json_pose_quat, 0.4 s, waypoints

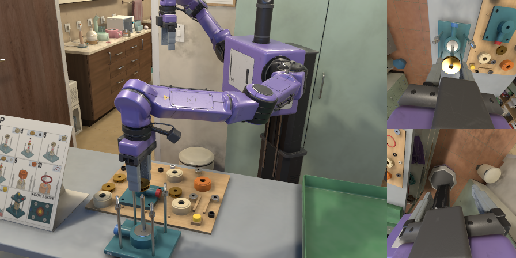R 360 -225 399, 0 0 -100, 0 -100 0, 94. L 627 467 206, 0 0 -100, -64 -76 0, 43. Base. Camera 758 1195 676, -32 -86 -41, -94 33 3
{"right": {"position": [0.360, -0.225, 0.399], "rotation": [0.000, -1.000, 0.000, 0.000], "gripper": 0.094}, "left": {"position": [0.627, 0.467, 0.206], "rotation": [0.001, -0.939, 0.343, 0.003], "gripper": 0.043}, "base": [0.000, 0.000, 0.000]}

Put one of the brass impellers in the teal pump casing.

{"left": {"position": [0.624, 0.466, 0.148], "rotation": [-0.002, -0.941, 0.340, 0.000], "gripper": 0.035}}
